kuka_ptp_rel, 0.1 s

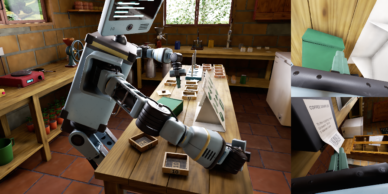R joints 95 57 -101 53 1 53 156, 635 -407 861, 54 76 -37, 15 35 92, 1. L joints 106 65 -85 109 98 -71 -71, 482 275 923, 7 -36 -93, 92 -34 20, 0. Torso joints 422. Base. Camera 219 -1143 1406, 1 93 -37, 100 -2 -2

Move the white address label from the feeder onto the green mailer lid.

R: PTP_REL {A1 -0.06, A2 -0.15, A3 0.01, A4 -0.30, A5 0.04, A6 0.16, A7 -0.01}
R: GRIP(0.0)
L: PTP_REL {A1 0.00, A2 -0.10, A3 -0.01, A4 -0.10, A5 -0.01, A6 -0.02, A7 0.01}
